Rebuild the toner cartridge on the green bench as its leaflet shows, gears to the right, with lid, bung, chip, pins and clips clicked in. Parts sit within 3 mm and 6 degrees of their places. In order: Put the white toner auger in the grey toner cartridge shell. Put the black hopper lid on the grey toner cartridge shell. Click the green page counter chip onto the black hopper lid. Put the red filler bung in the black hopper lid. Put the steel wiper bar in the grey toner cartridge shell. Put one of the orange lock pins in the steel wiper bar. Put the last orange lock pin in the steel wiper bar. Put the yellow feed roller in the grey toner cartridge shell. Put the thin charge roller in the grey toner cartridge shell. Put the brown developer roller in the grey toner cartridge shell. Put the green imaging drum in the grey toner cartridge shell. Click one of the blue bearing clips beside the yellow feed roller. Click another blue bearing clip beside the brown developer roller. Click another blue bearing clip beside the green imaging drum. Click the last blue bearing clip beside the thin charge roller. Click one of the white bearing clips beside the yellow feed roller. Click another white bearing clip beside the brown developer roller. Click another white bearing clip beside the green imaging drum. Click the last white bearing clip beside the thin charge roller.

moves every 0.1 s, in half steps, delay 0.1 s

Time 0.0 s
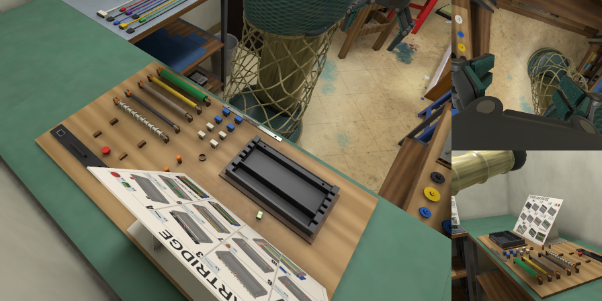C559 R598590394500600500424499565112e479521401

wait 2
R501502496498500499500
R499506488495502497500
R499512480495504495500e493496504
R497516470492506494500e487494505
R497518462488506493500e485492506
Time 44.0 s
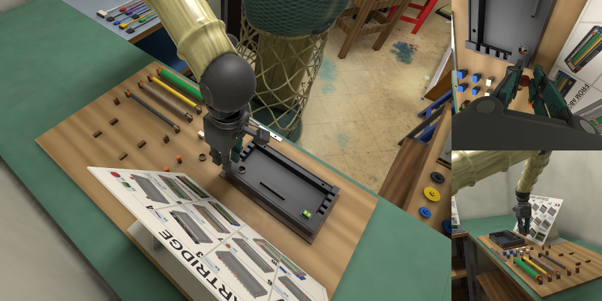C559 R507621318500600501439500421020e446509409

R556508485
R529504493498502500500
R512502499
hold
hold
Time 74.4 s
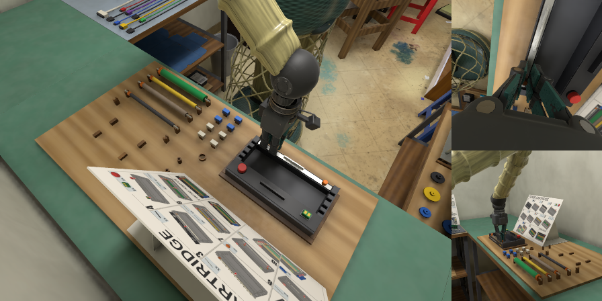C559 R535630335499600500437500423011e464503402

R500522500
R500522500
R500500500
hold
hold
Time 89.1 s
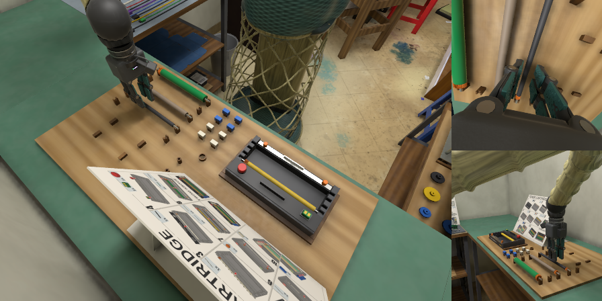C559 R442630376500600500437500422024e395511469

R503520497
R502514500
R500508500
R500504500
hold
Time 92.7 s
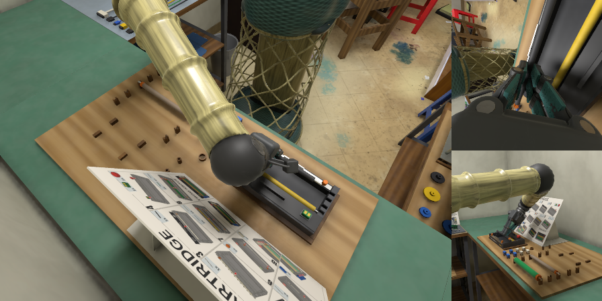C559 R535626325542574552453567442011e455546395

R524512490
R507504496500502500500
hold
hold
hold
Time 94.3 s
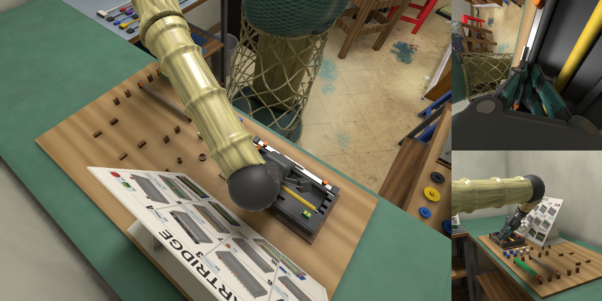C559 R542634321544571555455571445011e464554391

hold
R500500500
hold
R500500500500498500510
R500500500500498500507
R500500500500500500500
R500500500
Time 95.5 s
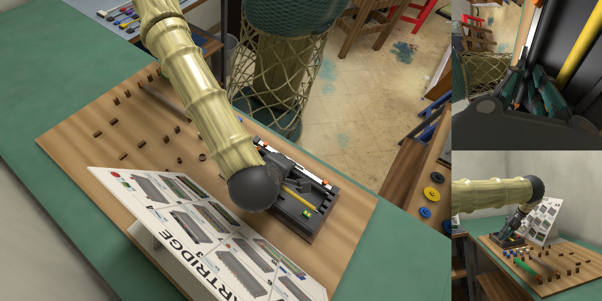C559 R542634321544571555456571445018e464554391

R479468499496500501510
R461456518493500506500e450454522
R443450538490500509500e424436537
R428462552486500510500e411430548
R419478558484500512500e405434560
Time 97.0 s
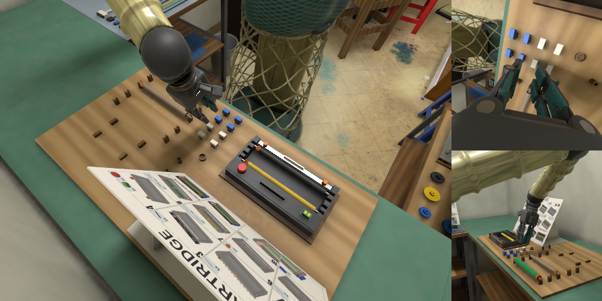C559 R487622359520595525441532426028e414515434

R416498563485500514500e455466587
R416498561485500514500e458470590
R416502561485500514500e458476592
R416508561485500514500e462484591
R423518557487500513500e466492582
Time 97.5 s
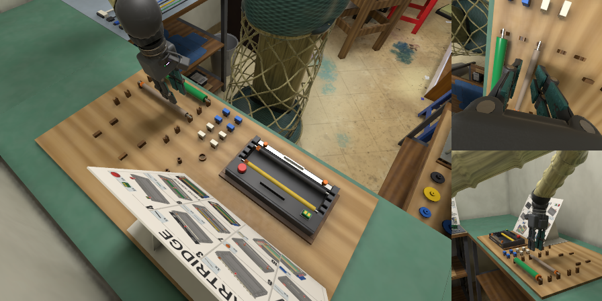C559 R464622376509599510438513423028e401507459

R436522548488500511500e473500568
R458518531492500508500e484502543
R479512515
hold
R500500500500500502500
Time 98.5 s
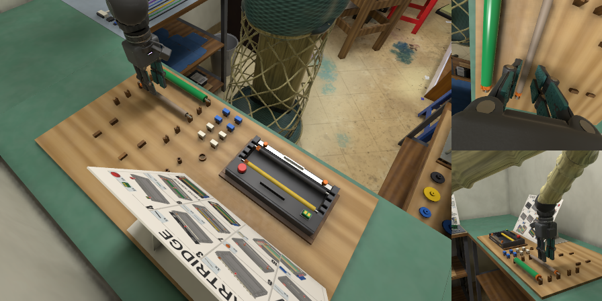C559 R449627388500600500437500422028e395506475

R507526494
R505526497
R504522499e498514490
R502514500
R500510500
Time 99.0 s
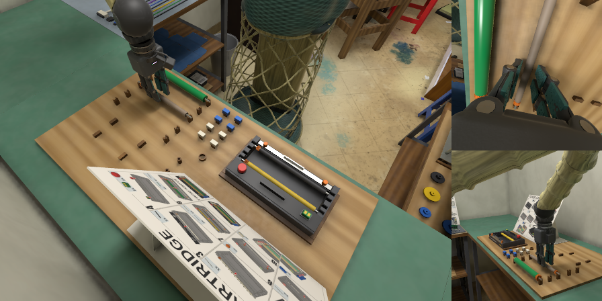C559 R451633387500600500437500422028e395509470

hold
hold
R500500500500500500480
R500500500
hold
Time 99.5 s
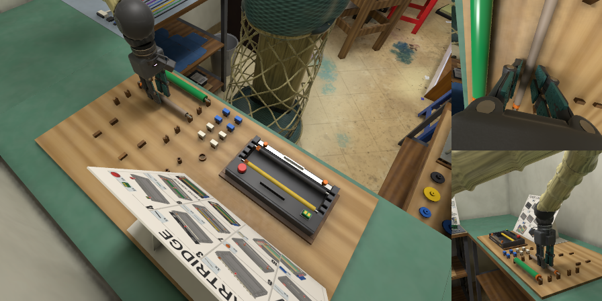C559 R451635387500600500437500422025e395510470

hold
hold
hold
R502490500
R502478500
R505458497498500500500
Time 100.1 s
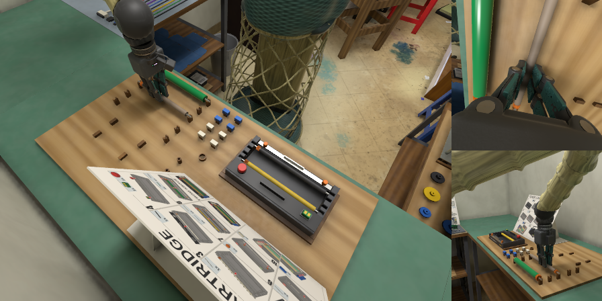C559 R451633387500600500437500422015e395510470

R512446491e507476511
R533454476497500503500e517476484
R554474460493500506500e530476452
R571488446490500509500e544474426
R580494440488500511500e553476413
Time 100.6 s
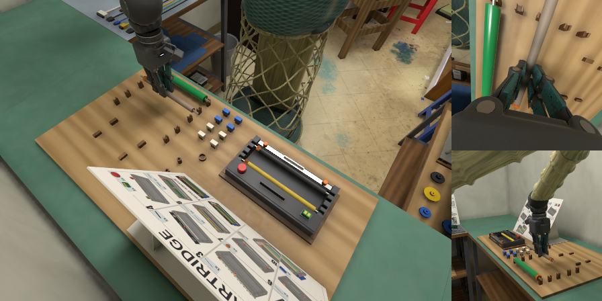C559 R459623380497600496437495422015e399503467

R584498437486500512500e561480409
R585500436486500510500e565484410
R585502436486500510500e567486412
R585500434486500510500e572488415
R585500436486500510500e575492418
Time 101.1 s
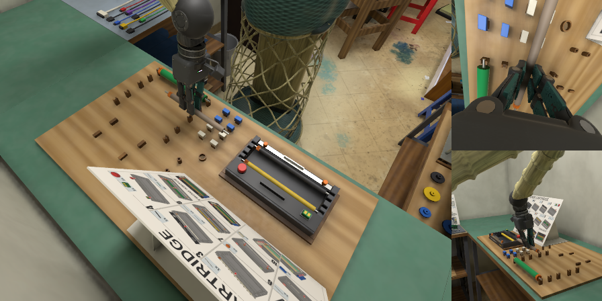C559 R482623362486598485438479424015e416498442

R584500437486500510500e578494424
R583498435486498510500e583496427
R583500435486498510500e586502428
R585500436486500510500e587502432
R585500436486500510500e591504435
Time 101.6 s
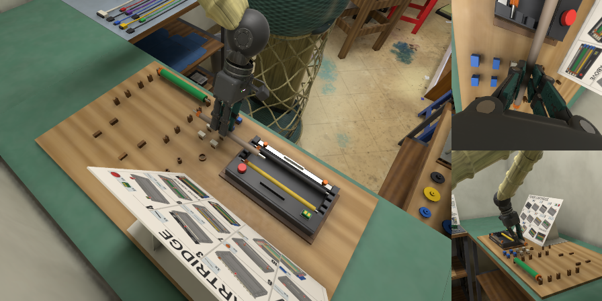C559 R505623344477594473442465427015e439497420

R583500435486500510500e593508441
R583500435486500510500e594510447
R583500435486500510500e595512450
R582500437486500510500e594516453
R573504443488500509500e585516461
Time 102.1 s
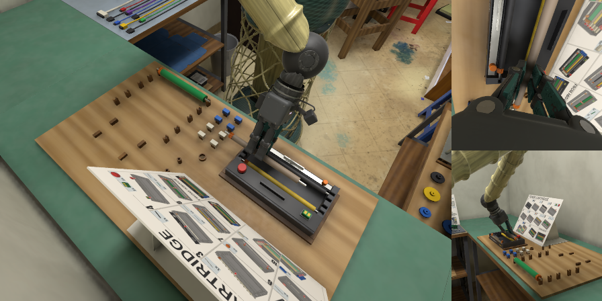C559 R528624326469587462445451432015e464499404

R561510453489498507500e573520468
R536518471493498504500e546524477
R515522486497500503500
R502516493
R500510498
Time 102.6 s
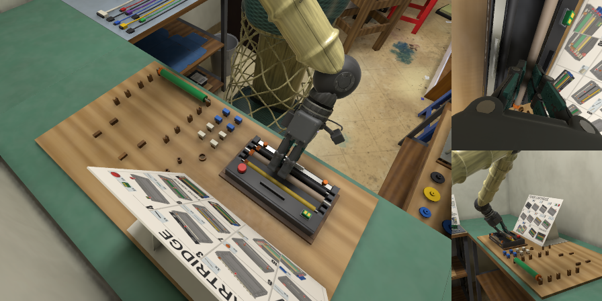C559 R539628317465583457448444435015e481505396

hold
hold
hold
R498500500
R496502501
R496504501
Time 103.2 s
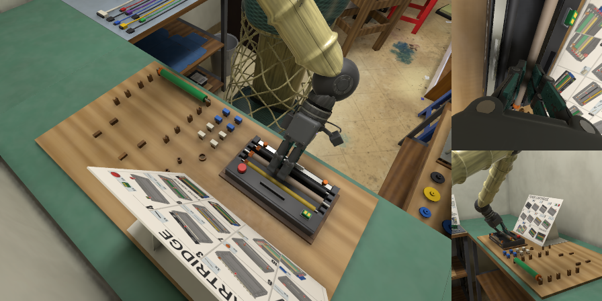C559 R539629317465583457448444435015e481506395

R498504500
R500508500
R500514500
R500516500
R500514500
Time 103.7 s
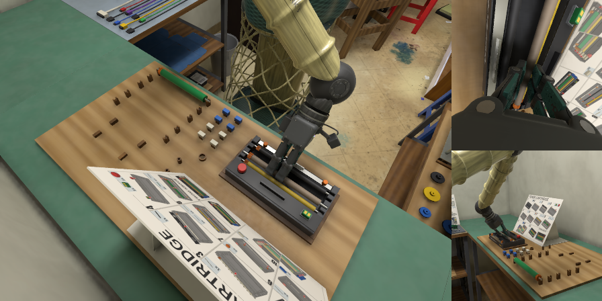C559 R538632317465583457448444435015e482507395

R500510500
R500506500
hold
hold
hold
R500500500498500500510
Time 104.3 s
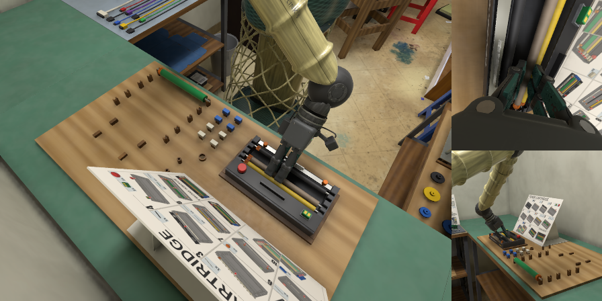C559 R538634317465583457448444435015e482508394

R500500500498500500505e494504499
hold
hold
hold
hold
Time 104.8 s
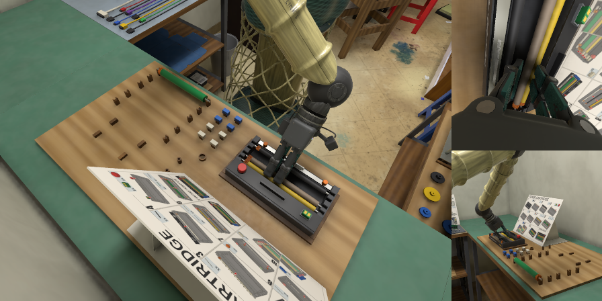C559 R538634317465583456448444436025e481509394

hold
hold
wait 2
R503496503
R504490507
R503478514501500498500
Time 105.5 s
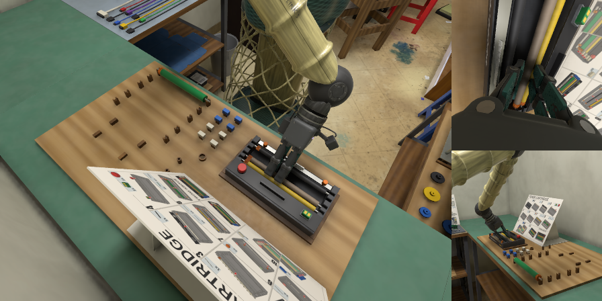C559 R538633318465583456448444436020e482509394

R497466521501500498517
R476460537505500497500e459464526
R455460552509500494500e433462537
R437472564510500491500e416466545
R429488575512500491500e411474548
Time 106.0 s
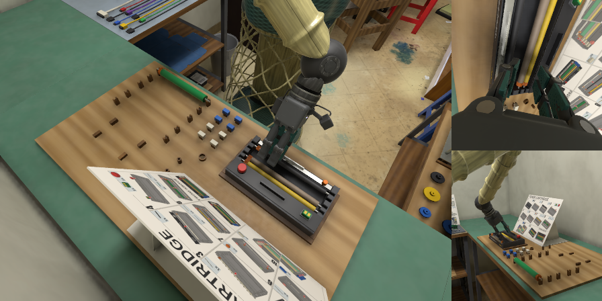C559 R532624327468586460446449433037e473500400

R426498579514500490500e407482551
R426498579514502490500e408484553
R426500579514502490500e409488557
R426500579514500490500e410492561
R426500579514500490500e409494567
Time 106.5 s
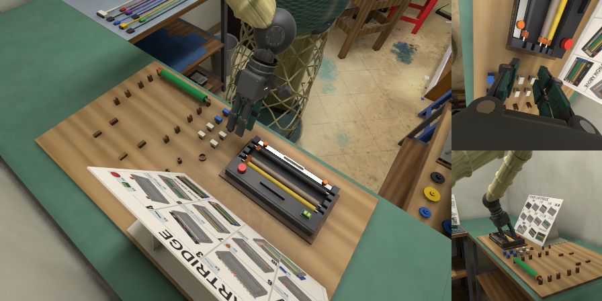C559 R513623349476592470442462428037e449495414

R426500579514500490500e412494570
R426500579514500490500e415498576
R426500579514500490500e417500582
R426500579514500490500e420504585
R426500579514502490500e421506589
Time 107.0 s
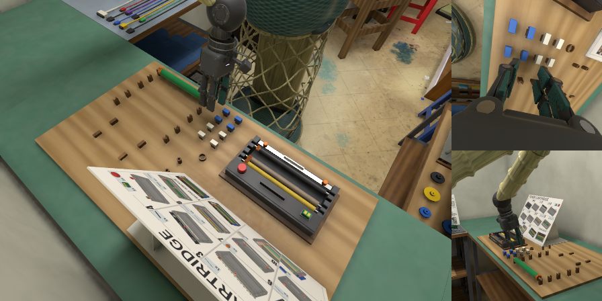C559 R493623371485597481439476424037e425494434

R426500577514502490500e427508591
R426502577514500490500e429512597
R426502579514500490500e432516603
R426502579514500490500e439518605
R433506572514500490500e447520597
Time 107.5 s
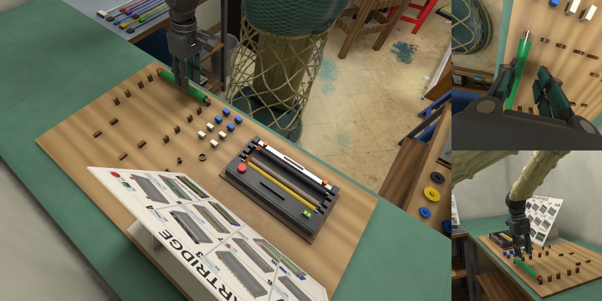C559 R473623392495600493437491423037e405497461

R445510561513500493500e458522580
R463510542509500496500
R480506521
R494502508
hold
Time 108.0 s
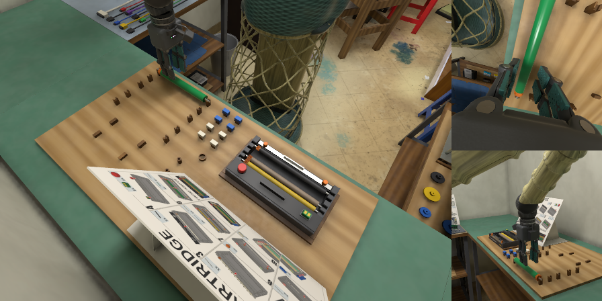C559 R463625404500600500437500422037e396501480

R500500500
hold
R500502500
R503508497
R507514494
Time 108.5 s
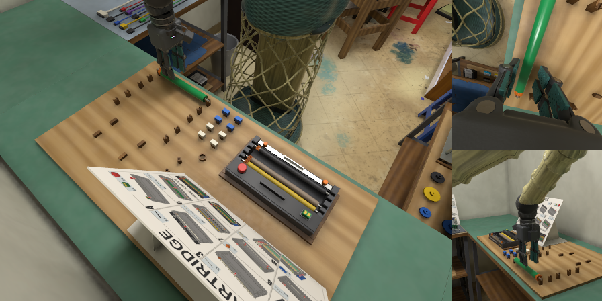C559 R463625404500600500437500422037e396501480

R508522492
R509526494
R505526497
R501522498e497516488
R502516500
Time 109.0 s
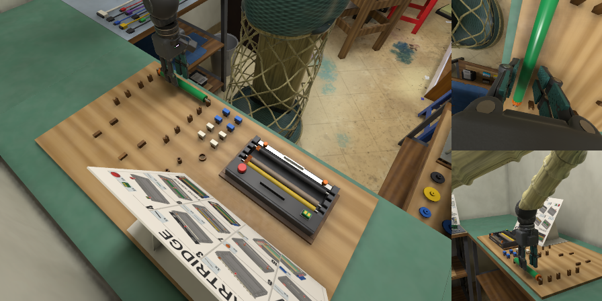C559 R464632403500600500437500422037e397503474

R500510500
R500504500
hold
R502500500500500500479
hold
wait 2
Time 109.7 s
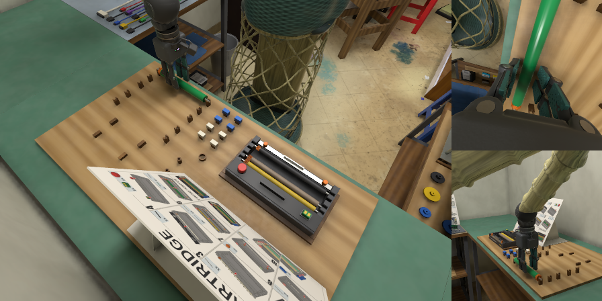C559 R464634403500600500437500422037e396505472

hold
hold
hold
hold
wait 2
R500490500500500500490
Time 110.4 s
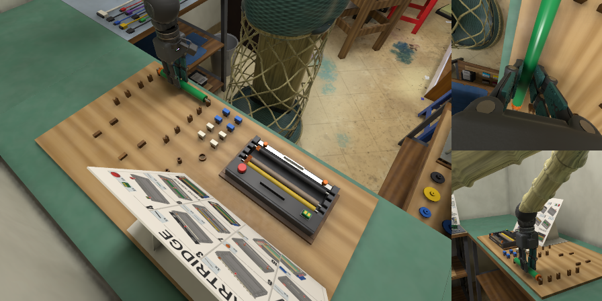C559 R464634403500600500437500422024e396505472

R500478498
R503460495
R512448491e507476511
R530454472e516478482
R546472452e530482444
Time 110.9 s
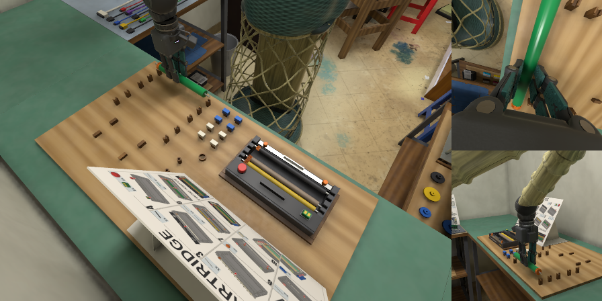C559 R465626402500600500437500422023e397501475

R562488434e542488416
R571496425498500500500e547494406
R572500423e553498405
R574500423e554502409
R574500423e556506415
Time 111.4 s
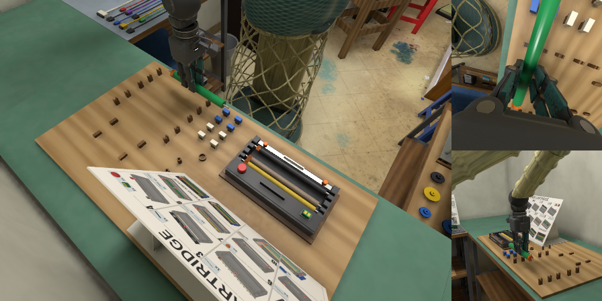C559 R481622384499600500437499422023e409498453

R572498423e557508419
R572498423e557510422
R572498421e560510426
R574500423496500501500e563514427
R574498423e564516431
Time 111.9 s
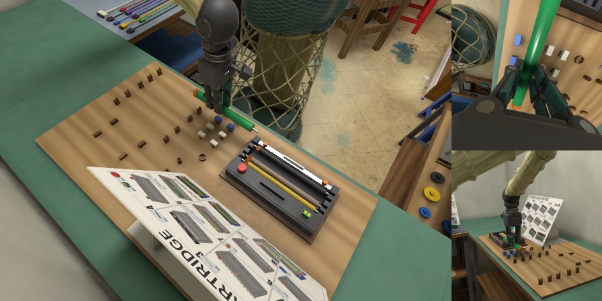C559 R501622363499600500437499422023e425500430

R572500423e565518435
R572500421e566520439
R572500421e568520442
R572498423e569524444
R572498423e570524448
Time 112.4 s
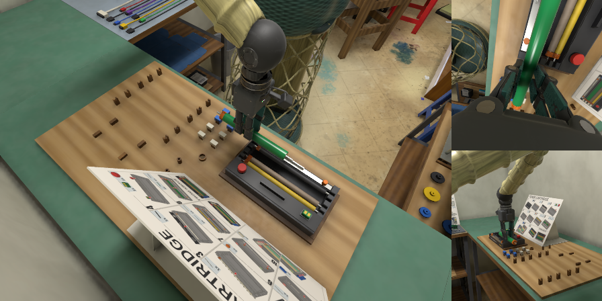C559 R521622341499600499437498422023e444505412

R568500424496500501500e570528450
R562504432e566526457
R552510442e557528464
R532518463
R514522482
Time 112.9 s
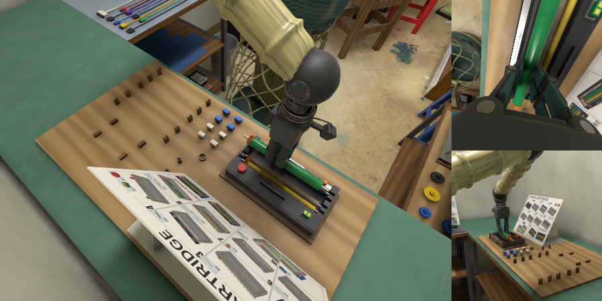C559 R539623322498600498437497422023e462513399

R502516493
R498510499
hold
hold
hold
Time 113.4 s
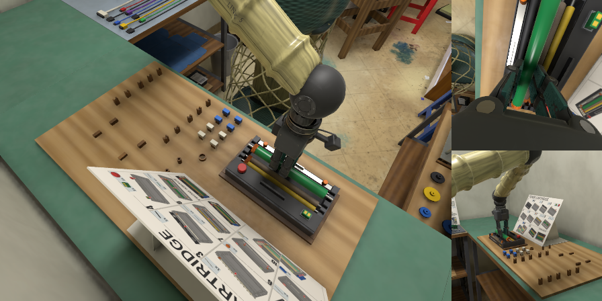C559 R541627320498600497437497422023e465516397

R500500502
R500502500
R500504500
R500506500
R500508500
R500510500
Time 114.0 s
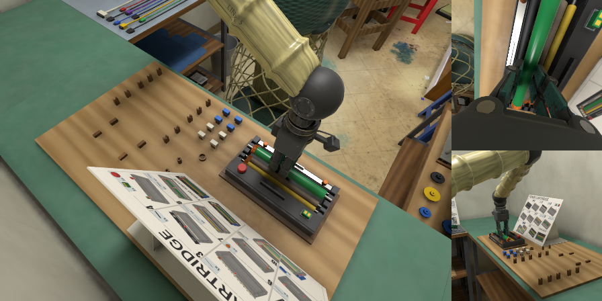C559 R540628320498600497437497422023e465516397

R502510500
R502508500
R500508500
hold
R500502500
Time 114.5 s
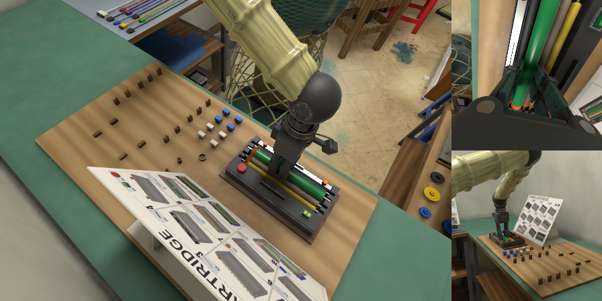C559 R541631320498600497437497422023e465518396

hold
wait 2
R500500500500500500510
R500500500500500500506
hold
R500500500
